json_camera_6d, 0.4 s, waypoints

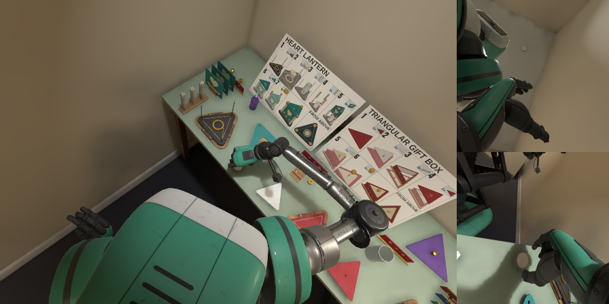R 43 49 960, -14 19 97, -98 14 -17, 34, tips 15 13 124, 15 80 125, 6 44 74, -10 40 66, -21 39 60. L -417 176 649, -66 -64 -39, -70 32 64, 96, tips 15 12 123, 21 -106 124, 4 -106 125, -13 -107 122, -28 -104 102. Base. Camera 945, 10 -38 -92
{"right": {"position": [0.043, 0.049, 0.960], "rotation": [0.172, 0.971, -0.165, -0.975, 0.144, -0.169], "gripper": 0.034, "thumb": [0.015, 0.013, 0.124], "index": [0.015, 0.080, 0.125], "middle": [0.006, 0.044, 0.074], "ring": [-0.010, 0.040, 0.066], "little": [-0.021, 0.039, 0.060]}, "left": {"position": [-0.417, 0.176, 0.649], "rotation": [0.284, -0.694, 0.661, -0.697, 0.324, 0.640], "gripper": 0.096, "thumb": [0.015, 0.012, 0.123], "index": [0.021, -0.106, 0.124], "middle": [0.004, -0.106, 0.125], "ring": [-0.013, -0.107, 0.122], "little": [-0.028, -0.104, 0.102]}, "base": [0.000, 0.000, 0.000]}

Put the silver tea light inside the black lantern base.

{"right": {"position": [0.041, 0.061, 0.988], "rotation": [0.161, 0.973, -0.166, -0.977, 0.134, -0.164], "gripper": 0.034, "thumb": [0.015, 0.013, 0.124], "index": [0.015, 0.081, 0.125], "middle": [0.006, 0.044, 0.075], "ring": [-0.010, 0.040, 0.066], "little": [-0.021, 0.039, 0.060]}, "left": {"position": [-0.417, 0.176, 0.649], "rotation": [0.285, -0.694, 0.661, -0.697, 0.323, 0.640], "gripper": 0.096, "thumb": [0.015, 0.012, 0.123], "index": [0.021, -0.106, 0.124], "middle": [0.004, -0.106, 0.125], "ring": [-0.013, -0.107, 0.122], "little": [-0.028, -0.104, 0.102]}, "base": [0.000, 0.000, 0.000]}
